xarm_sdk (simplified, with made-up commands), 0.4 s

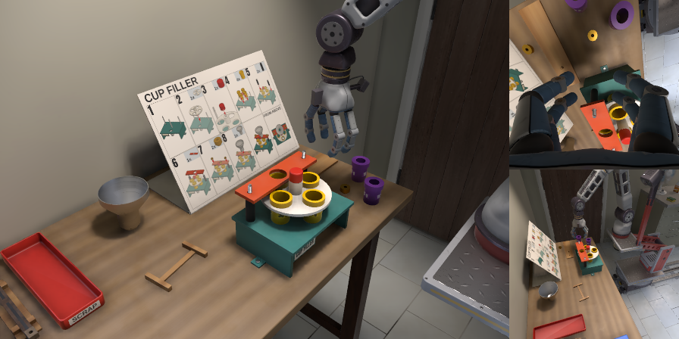R 701 89 167, 0 1 -100, -95 31 0, 56, tips 19 -36 146, 18 36 146, -18 37 146, -18 -36 146. Base. Camera 236 836 657, 57 -61 -55, -74 -68 -1
arm.set_servo_cartesian([701.0, 89.0, 167.0, 179.8, 0.7, -108.0])
arm.set_gripper_position(377)
arm.move_thumb(18.6, -35.9, 146.0)
arm.move_index(18.4, 36.0, 146.2)
arm.move_middle(-18.4, 36.6, 146.3)
arm.move_ring(-18.4, -35.9, 146.3)
base.move(0.0, 0.0, 0.0)

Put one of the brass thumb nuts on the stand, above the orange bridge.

arm.set_servo_cartesian([689.1, 40.5, 87.6, 179.9, -0.2, -117.9])
arm.set_gripper_position(380)
arm.move_thumb(18.6, -36.0, 146.0)
arm.move_index(18.4, 36.4, 146.3)
arm.move_middle(-18.4, 37.0, 146.3)
arm.move_ring(-18.4, -35.7, 146.3)
